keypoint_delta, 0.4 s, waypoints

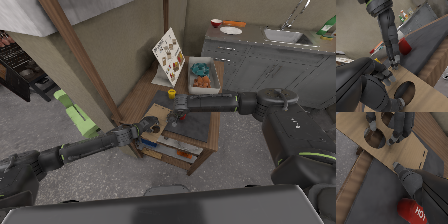R 63 556 340, 43 90 -11, -67 40 63, 25, tips 47 87 63, 22 119 83, 2 130 84, -15 121 82, -34 105 70. L -74 563 319, 26 92 30, -59 39 -70, 34, tips 13 -17 104, 18 -64 105, 3 -64 105, -10 -65 102, -23 -67 92. Base. Head -4 53. Camera 595, 0 80 60, 100 0 0

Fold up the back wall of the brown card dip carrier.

R491510456474517511481504511i501502496m503497503r500500500l500500500 L464496483494503494505496507t500508500i500500500m500499500r500499500l500500500 B500500500 E501500
